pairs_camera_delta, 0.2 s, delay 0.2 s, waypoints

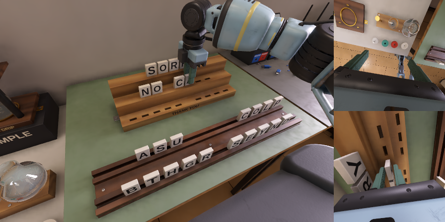R 82 -125 574, 0 69 72, 40 66 -63, 24. L -463 105 139, 0 69 72, 91 -29 28, 110. Base. Head -24 46. Camera 1290, 0 -69 -72

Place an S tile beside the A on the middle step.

R: position x=+18 y=-11 z=-65 rotation rx=-0.3 ry=-0.2 rz=-0.6 | L: position x=+0 y=+0 z=+0 | base forward=+0 left=+0 turn_left=+0.0
